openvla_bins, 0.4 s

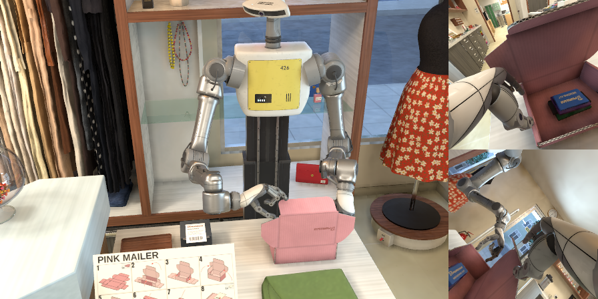R 189 200 1548, 81 55 20, 57 -82 -4, 38, tips 12 13 134, 16 88 135, 6 47 80, -11 43 72. L 410 297 1674, -31 86 40, -14 -45 88, 37, tips 12 -13 134, 17 -85 135, 7 -47 75, -11 -44 66. Base. Camera 1118, -3 -89 -45

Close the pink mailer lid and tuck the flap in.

76 127 122 147 140 140 94 128 128 128 128 128 128 128 128 128 128 128 128 128 128 128 128 128 128 89 128 128 128 127 126 128 128 128 129 128 129 130 128 128 128
